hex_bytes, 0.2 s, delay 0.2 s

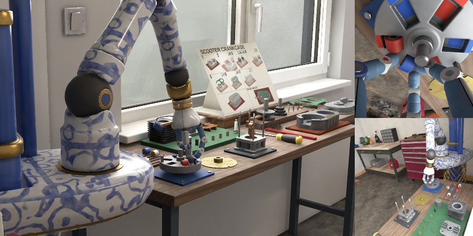R 52 510 1736, 20 98 -4, 19 0 98, 21, tips 0 -33 147, 8 6 147, -11 7 146. Base. Camera 567, 0 22 98, 100 -1 0

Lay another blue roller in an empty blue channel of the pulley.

83C8766A27B18FC869D4B800800800800800800800800800800800800
